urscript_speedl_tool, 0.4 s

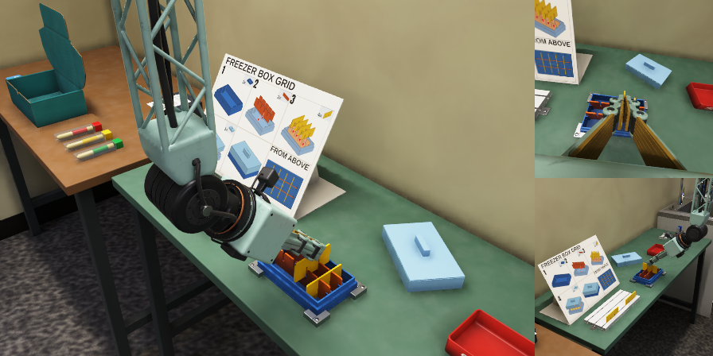R 80 594 687, 56 69 46, 63 0 -77, 2. Base. Camera 688, 0 54 84, 100 0 0

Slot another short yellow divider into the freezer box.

speedl(in_tool([-0.030, 0.001, 0.028, 0.00, 0.00, 0.00]), a=5)
rq_move(255)
set_base([0.000, 0.000, 0.000])
